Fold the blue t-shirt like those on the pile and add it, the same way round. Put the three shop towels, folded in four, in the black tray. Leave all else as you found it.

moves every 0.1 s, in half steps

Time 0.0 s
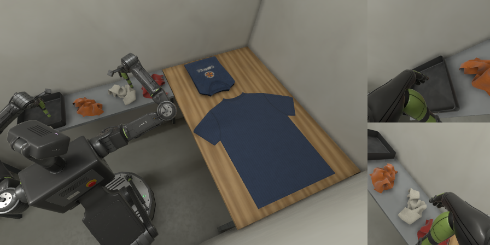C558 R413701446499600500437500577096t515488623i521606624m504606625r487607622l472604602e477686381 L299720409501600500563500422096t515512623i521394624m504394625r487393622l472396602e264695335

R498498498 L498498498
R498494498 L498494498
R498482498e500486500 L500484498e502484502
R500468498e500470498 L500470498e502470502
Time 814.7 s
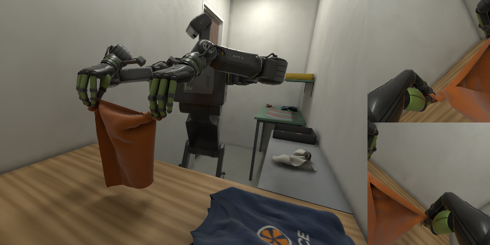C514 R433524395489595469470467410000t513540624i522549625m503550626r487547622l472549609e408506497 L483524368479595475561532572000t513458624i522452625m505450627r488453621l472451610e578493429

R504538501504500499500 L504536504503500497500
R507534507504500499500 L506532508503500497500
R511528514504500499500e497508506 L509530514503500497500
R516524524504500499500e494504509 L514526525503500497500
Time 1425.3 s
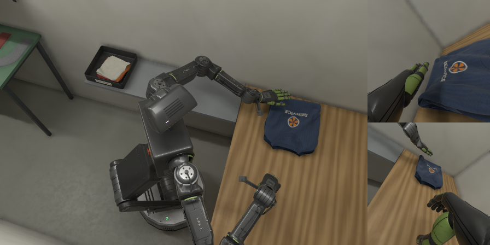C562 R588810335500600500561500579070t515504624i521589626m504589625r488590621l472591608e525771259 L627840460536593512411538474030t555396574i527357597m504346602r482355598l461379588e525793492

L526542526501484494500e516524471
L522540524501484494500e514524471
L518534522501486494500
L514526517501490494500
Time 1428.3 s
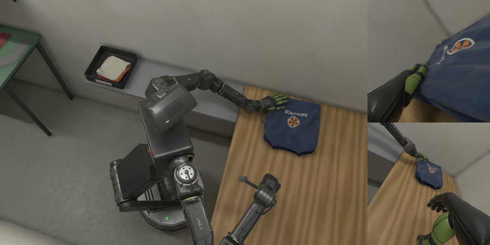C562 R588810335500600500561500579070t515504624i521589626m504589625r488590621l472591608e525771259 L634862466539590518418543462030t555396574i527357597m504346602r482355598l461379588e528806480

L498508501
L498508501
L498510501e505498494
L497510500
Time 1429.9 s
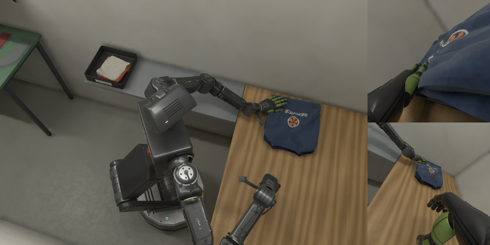C562 R587810335500600500561500579070t515504624i521589626m504589625r488590621l472591608e525771259 L634869466540590518418543462030t555396574i527357596m504346602r483354596l460378584e529809477

L495524503m500501501r499502502l500498495
L500500503500500500500l500501502
L497498502501500502500r499502503l501501504
Ll501501504
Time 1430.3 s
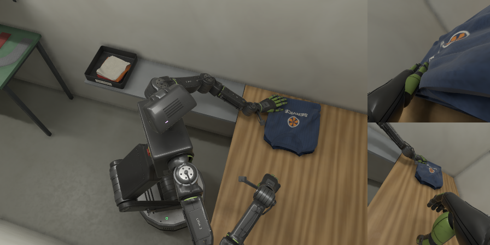C562 R587810335500600500561500579070t515504624i521589626m504589625r488590621l472591608e525771259 L635868466540590517418544462030t555396574i527357596m504347602r482356597l460376582e529809477

Lt501501501r500500501l501502503
Ll500501502
Lr500500499
L497504502500500503500
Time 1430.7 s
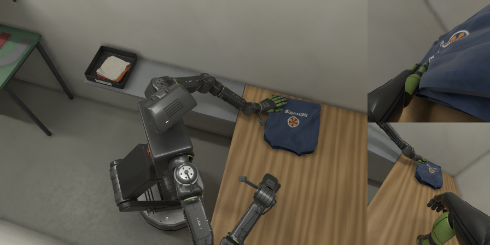C562 R588810335500600500561500579070t515504624i521589626m504589625r488590621l472591608e525771259 L635868466540590517418543462030t556397575i527357596m504347602r482356598l460377585e529809477

L496500501r500499499
L494494502501500502500
L497488502t499500500l500501500
L497482502
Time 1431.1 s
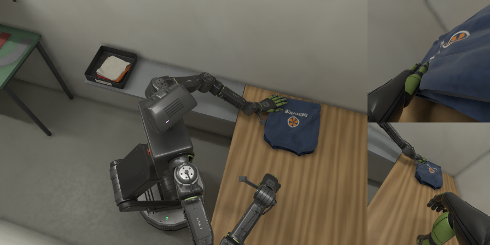C562 R588810335500600500561500579070t515504624i521589626m504589625r488590621l472591608e525771259 L634867466539591517418542462030t555397575i527357596m504347602r482355597l460377586e528808478

L497476502t499499500l500500499
L498472501t499499500
L500470500t499499500
L497470500t500500499
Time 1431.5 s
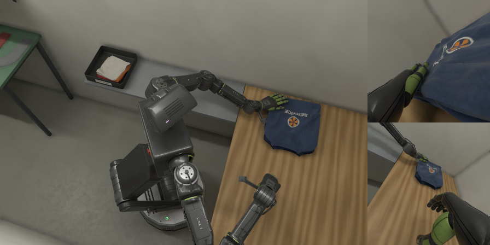C562 R588810335500600500561500579070t515504624i521589626m504589625r488590621l472591608e525771259 L634862466539591518418542462029t555396575i527357596m504347602r482355597l460377585e528806480

L496472498t501500500
L498472497t502501500
L498472494t500499500
L495472493e506484505
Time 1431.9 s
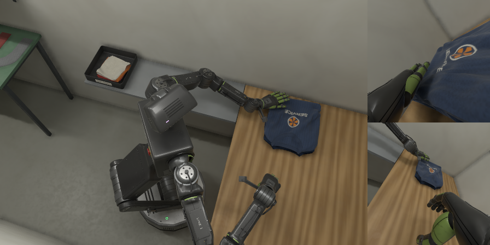C562 R588810335500600500561500579070t515504624i521589626m504589625r488590621l472591608e525771259 L634857466539591518418542462030t557397575i527357596m504347602r482355597l460377585e528804482

L495476489500498500500
L495480489500496500500t501500500
L495480486501496502500t500501500
L494480485501496502500t501500500
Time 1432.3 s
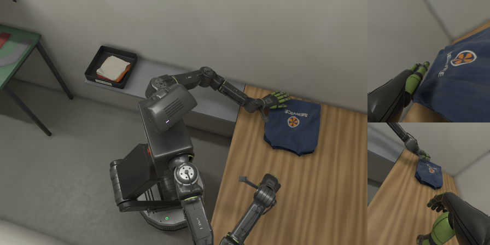C562 R588810335500600500561500579070t515504624i521589626m504589625r488590621l472591608e525771259 L633852463538591519418542461030t557397574i527357596m504347602r482355597l460377585e529801482

L493482480498494501500t495498500
L495484479498494501500t498499500
L495486479500496500500t497499500
L493488480501496502500t501501500
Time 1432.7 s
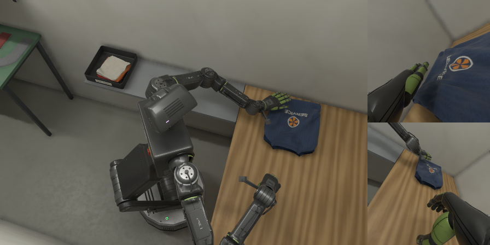C562 R588810335500600500561500579070t515504624i521589626m504589625r488590621l472591608e525771259 L633849459536591520420542458029t554396574i527357596m504347602r482355597l460377585e531801480

L494492482
L495492486500498500500
Lt501500500
L497498500
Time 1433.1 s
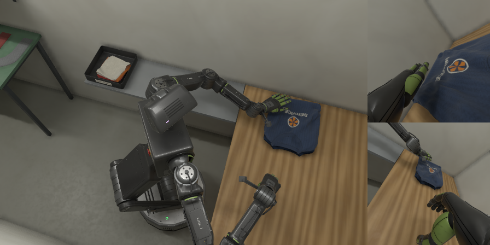C562 R588810335500600500561500579070t515504624i521589626m504589625r488590621l472591608e525771259 L632848455536591521420541456030t556396574i527357596m504347602r482355597l460377585e532801479

L498498501
hold
hold
L497498495500498500500
L495498489
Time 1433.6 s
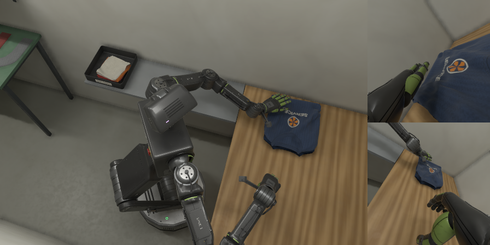C562 R588810335500600500561500579070t515504624i521589626m504589625r488590621l472591608e525771259 L632848455535591521420541456030t556396574i527357596m504347602r482355597l460377585e532801478

L493500483
L491502480499498498500
L488504476499496498500e507502485
L488504476
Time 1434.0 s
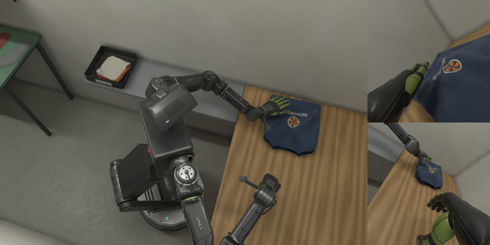C562 R588810335500600500561500579070t515504624i521589626m504589625r488590621l472591608e525771259 L630849450536591521422541454030t556396574i527357596m504347602r482355597l460377585e533802476

L491506477502496499500
L491510480
L491510484500496500500
L494508487
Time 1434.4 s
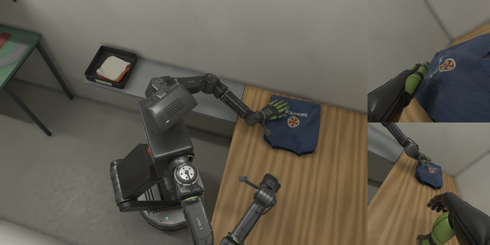C562 R588811335500600500561500579070t515504624i521589626m504589625r488590621l472591608e525771259 L629851446535591523423542452030t556396574i527357596m504347602r482355597l460377585e534803473

L495510489499496498500
L495512493
L497514495
L498516497
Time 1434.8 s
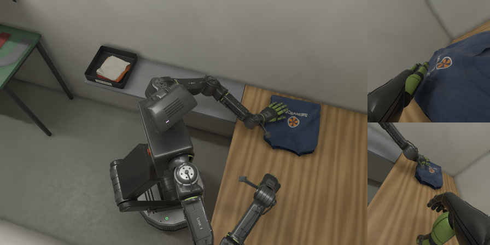C562 R588810335500600500561500579070t515504624i521589626m504589625r488590621l472591608e525771259 L628854444535591523424542451030t556396574i527357596m504347602r482355597l460377585e534805470

L496518498
L497520500
L497522500
L497524500
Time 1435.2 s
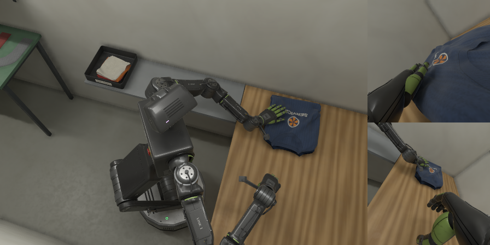C562 R588810335500600500561500579070t515504624i521589626m504589625r488590621l472591608e525771259 L628859443535591523424542451030t556396574i527357596m504347602r482355597l460377585e534808469

L497522500
L497520500
L498520501e503504490
L497518502
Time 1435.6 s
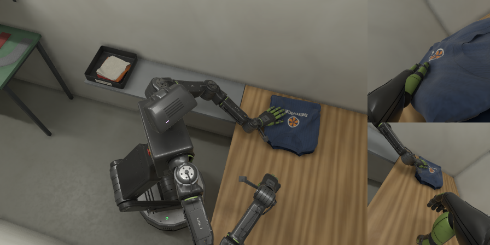C562 R588811335500600500561500579070t515504624i521589626m504589625r488590621l472591608e525771259 L628864443535591523424542451030t556396574i527357596m504347602r482355597l460377585e533810467

L498512501
L497510502
hold
hold
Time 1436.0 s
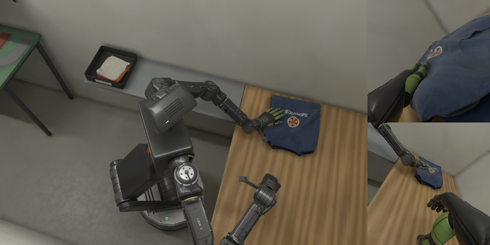C562 R588810335500600500561500579070t515504624i521589626m504589625r488590621l472591608e525771259 L628866443535591523424542451030t556396574i527357596m504347602r482355597l460377585e533811466

L498498501l500500501
hold
hold
hold
L498500501
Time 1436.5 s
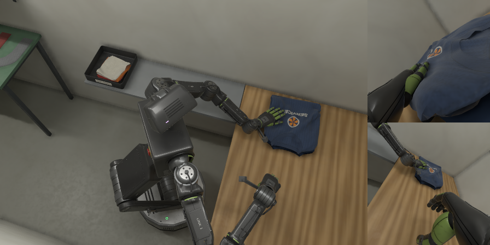C562 R588810335500600500561500579070t515504624i521589626m504589625r488590621l472591608e525771259 L628866443535591523424542451030t556396574i527357596m504347602r482355597l460377585e533811466

L498504501
L498506501
L498508501
L498510501500500500500
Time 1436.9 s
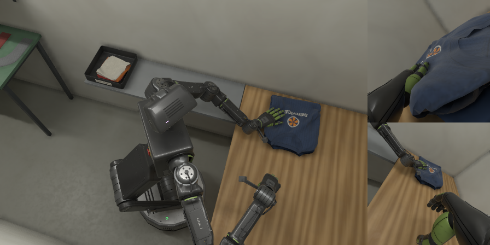C562 R588810335500600500561500579070t515504624i521589626m504589625r488590621l472591608e525771259 L628868443536591523424543451030t556396574i527357596m504347602r482355597l460377585e533811465

L496510501m500500499
L496512501
L497512502i500500501m500500501r501501501l500502501
L496514501t500500501
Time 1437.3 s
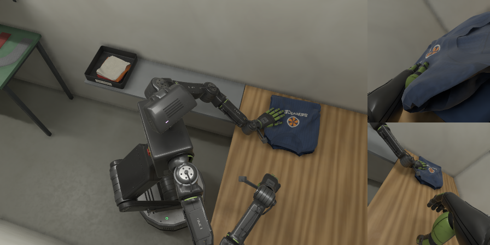C562 R588810335500600500561500579070t515504624i521589626m504589625r488590621l472591608e525771259 L628869443536590524424543451031t555396574i527355595m504345600r482354596l460376584e533812464

L496516501r501502502
L497518502i500502502m500501501r500502502l499502503
L497498502498500501500t499500501i500502502
Lt500501501i500502502l500503504
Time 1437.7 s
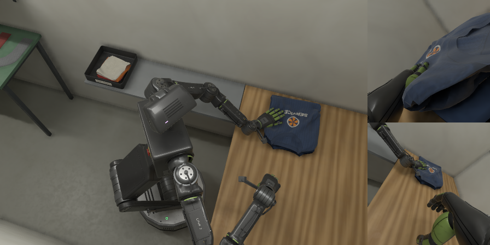C562 R587810335500600500561500579070t515504624i521589626m504589625r488590621l472591608e525771259 L628868443537590524424544451030t555396575i527356597m504347602r483355597l460377585e533812464

Lt501501501m500500499r500502502
Li500501501
Lt501500500
Lm501499497
Lm501499497
Lt500500499m501499496r500500501
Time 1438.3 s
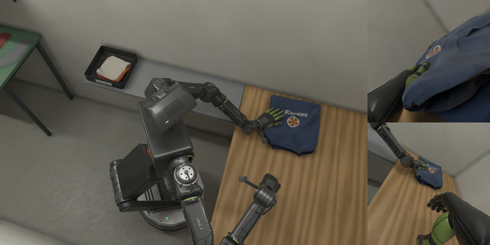C562 R588810335500600500561500579070t515504624i521589626m504589625r488590621l472591608e525771259 L628868443537590524424544452030t556396575i527357597m504347603r483356598l460378586e533812465

L496500501498500504500t501500499m500498495
L496494501t500500499m500498494r499500501
L497486502m500499498l500501501
L498480501m500502503r499500500
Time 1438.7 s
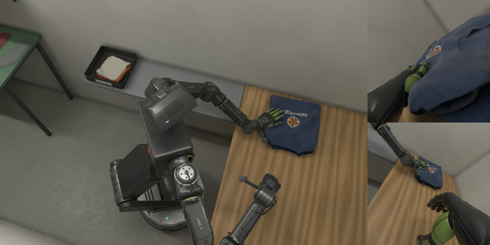C562 R588811335500600500561500579070t515504624i521589626m504589625r488590621l472591608e525771259 L628867443536590524424543452031t556396574i527357597m505345597r482355598l460378586e533811465

L498472501t500500501i500499500m500503505r500499498
L498468501m500502504r500498497
L498466501m500501503r500498498l500499499
L498466501498502501500m500499500r500499498
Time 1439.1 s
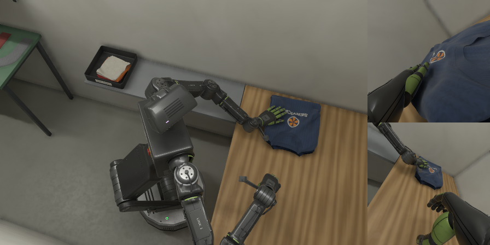C562 R588810335500600500561500579070t515504624i521589626m504589625r488590621l472591608e525771259 L628861443535591523424542451030t556396575i527356597m505347602r482356598l460378586e533809468

L496466501497502502500t501500500i500499499r500498498
L493466497498504504500r501500500
L489466495498504504500t499500500i500499499e504478517
L488466494496504505500i500499499r500501501
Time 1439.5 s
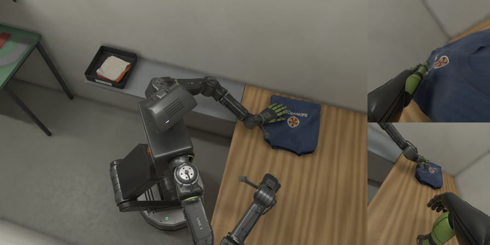C562 R588811335500600500561500579070t515504624i521589626m504589625r488590621l472591608e525771259 L627854443534592521421540453031t556396575i527355596m505346602r483355597l460378586e534806471

L487468492496504505500
L487470492498504504500
L484472492498506504500
L486474490498508504500
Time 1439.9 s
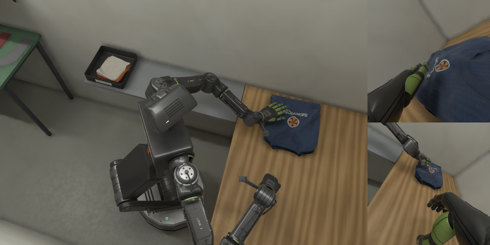C562 R588810335500600500561500579070t515504624i521589626m504589625r488590621l472591608e525771259 L625849441532593518419537454031t555396575i527355595m505346602r482355598l460378586e533803475

L486476490496508505500
L485476489496508505500
L484476487498508504500
L484478484498508504500
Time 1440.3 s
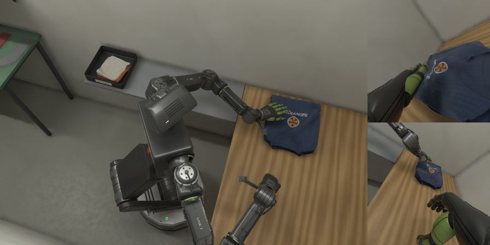C562 R588810335500600500561500579070t515504624i521589626m504589625r488590621l472591608e525771259 L622843438529595514415533459031t555396575i527355595m505346602r482355598l460378586e533801477

L483478483498508504500
L482478481498508504500
L480480482498508504500
L479482481498508504500
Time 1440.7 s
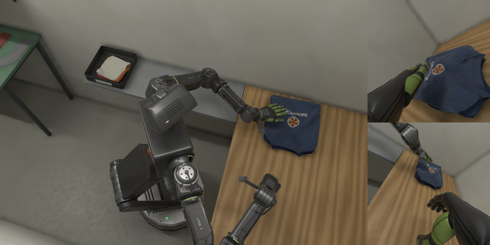C562 R588810335500600500561500579070t515504624i521589626m504589625r488590621l472591608e525771259 L618839433527596511411530464031t555396575i527355595m505346602r482355598l460378586e532799479

L481484479498508504500e502488503
L481486479498508504500
L484488484498506504500
L486490488500504503500
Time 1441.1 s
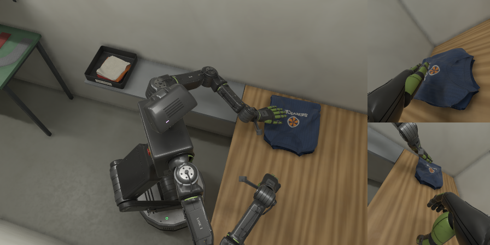C562 R588810335500600500561500579070t515504624i521589626m504589625r488590621l472591608e525771259 L614837429525596508409527469031t555396575i527355595m505346602r482355598l460378586e533797480

L490492493500504503500
L492496496498502501500
hold
hold
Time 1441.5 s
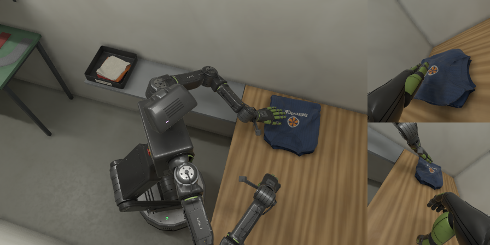C562 R588810335500600500561500579070t515504624i521589626m504589625r488590621l472591608e525771259 L613836428524597507408525470031t555396575i527355595m505346602r482355598l460378586e533797480

hold
B504499498
L498498501 B514497494
B527494487
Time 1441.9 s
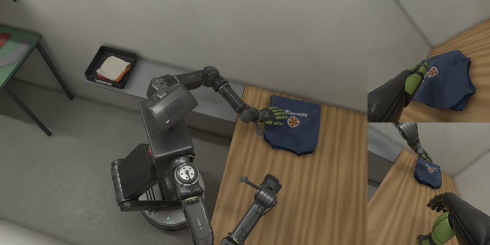C562 R589810334500600500562500578070t515504624i521589626m504589625r488590621l472591608e526771259 L616835426525597507408526471031t555396575i527355595m505346602r482355598l460378586e536797479

B539492482
B544491480
B543491481
B535493484
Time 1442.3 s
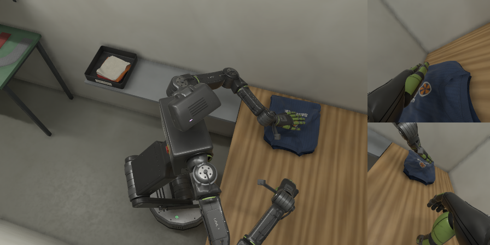C562 R608811330499600500566501575070t515504624i521589626m504589625r488590621l472591608e537771258 L639837420524597506406525476031t555396575i527355595m505346602r482355598l460378586e559797477

B522495489
hold
hold
hold
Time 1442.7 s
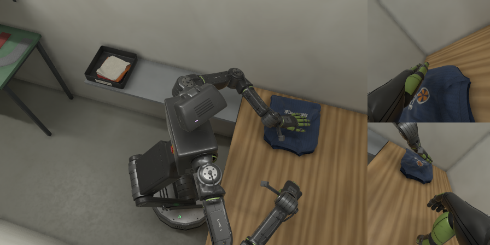C562 R609810328500600500567500574070t515504624i521589626m504589625r488590621l472591608e539771257 L642836418525597505406526478031t555396575i527355595m505346602r482355598l460378586e566797477

hold
hold
hold
hold
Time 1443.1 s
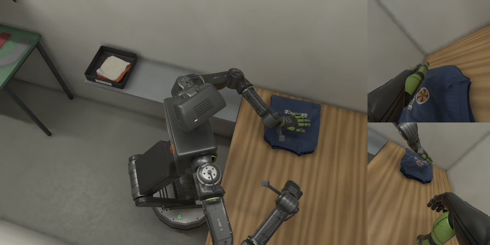C562 R610811328499600500567500574070t515504624i521589626m504589625r488590621l472591608e540771257 L643836418525597505406525478031t555396575i527355595m505346602r482355598l460378586e566797476

hold
hold
hold
L507498510
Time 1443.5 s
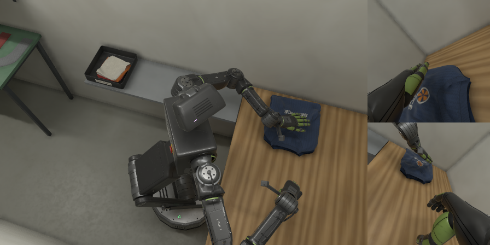C562 R609810328500600500567500574070t515504624i521589626m504589625r488590621l472591608e540771257 L642836418525597505406526478031t555396575i527355595m505346602r482355598l460378586e566797476

L516500518
L522498528500502497500
L527498535
L532500538500502497500
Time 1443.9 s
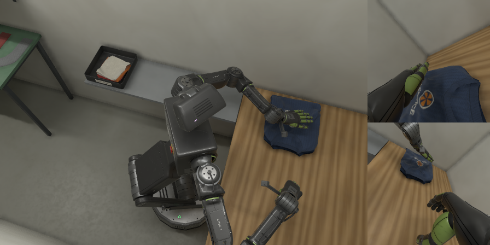C562 R609811328500600500567500574070t515504624i521589626m504589625r488590621l472591608e540771257 L647836423526596505406526479031t555396575i527355595m505346602r482355598l460378586e565797478

L533502540500502497500
L533504540499502496500
L534506537499502496500
L533508536e500494503
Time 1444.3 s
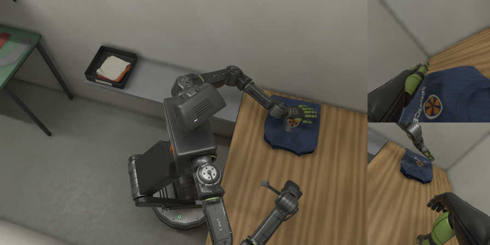C562 R609810328500600500567500574070t515504624i521589626m504589625r488590621l472591608e540771257 L656838432528596505406528480031t555396575i527355595m505346602r482355598l460378586e564797480

L530508535502502496500e501494502
L529508534e500500500
L528510532499502496500e500502500
L526510530499502496500
